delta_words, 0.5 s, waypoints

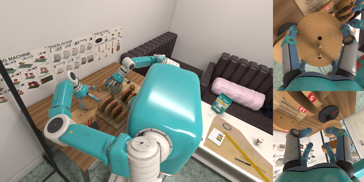R -95 667 778, -51 80 -32, -36 -54 -76, 51, tips 0 -32 123, 33 0 124, 0 32 123, -32 0 123. L -203 653 644, 39 88 28, 28 -40 87, 126, tips 0 73 122, 68 0 124, 0 -67 124, -70 0 123. Base. Camera 917, 9 65 76, 99 -13 0

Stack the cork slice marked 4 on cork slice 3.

R right 6 down 36 tipaway 2 cw 16 tipright 14 close 1i500500500m500500500r500500500 L left 12 down 3 near 17 tipnear 1 cw 19 tipleft 9 close 15t499454503i440504495m495563492r569503493 B500500500
